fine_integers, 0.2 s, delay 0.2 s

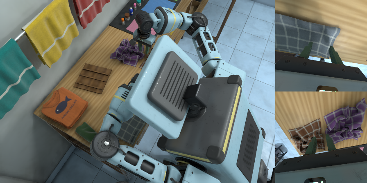R 510 -325 910, 0 0 -100, 99 -10 0, 31. L 405 -48 837, 0 -1 -100, -11 -99 1, 56. Base. Camera 217 372 1811, 21 -43 -88, -91 -41 -2
51039,-32481,90965,-23330,-21018,40,3113,40533,-4755,83676,31286,-1676,56,5639,0,0,0

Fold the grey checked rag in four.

51053,-32505,90933,-23331,-21013,46,3113,40438,-5181,82930,31295,-1673,48,5639,-13,5,1
